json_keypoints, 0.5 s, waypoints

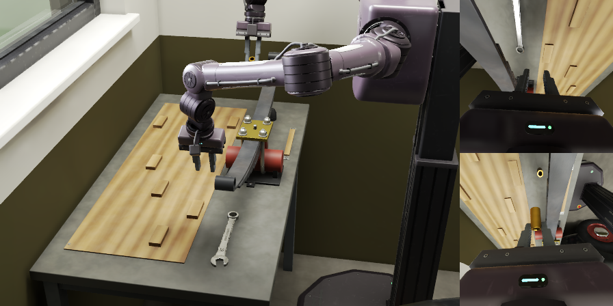R 467 -280 269, 0 29 -96, -100 0 0, 21. L 490 294 180, 0 -29 -96, 100 0 0, 29. Base. Camera 136 1668 988, 18 -86 -48, -98 -20 -1
{"right": {"points": [466.7, -315.5, 383.5, 487.3, -280.3, 268.8, 446.8, -280.5, 268.6]}, "left": {"points": [489.2, 329.5, 294.3, 514.1, 294.3, 179.7, 465.1, 294.3, 179.5]}, "base": [0.0, 0.0, 0.000]}

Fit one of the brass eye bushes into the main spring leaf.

{"right": {"points": [469.0, -315.0, 383.5, 479.1, -279.9, 268.7, 458.9, -280.0, 268.7]}, "left": {"points": [491.5, 330.0, 292.3, 516.1, 294.3, 177.7, 467.1, 295.0, 177.4]}, "base": [2.7, 0.1, 0.000]}
